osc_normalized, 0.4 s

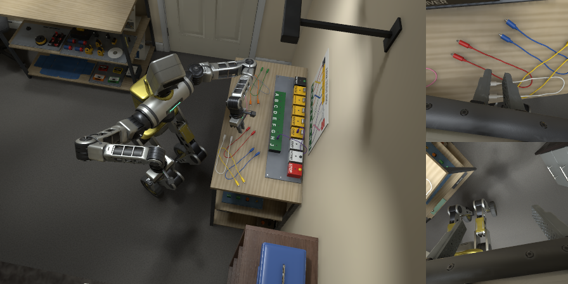R 339 -318 335, 0 0 -100, 0 -100 0, 110. L 388 211 140, 28 6 -96, 19 -98 0, 20. Base. Camera 836 -627 1634, -30 39 -87, 77 64 3

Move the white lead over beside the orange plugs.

[0.000, 0.000, 0.000, 0.000, 0.000, 0.000, -1.00, 0.132, -0.664, -0.160, -0.052, 0.204, 0.127, 0.64, 0.000, 0.000, 0.000]
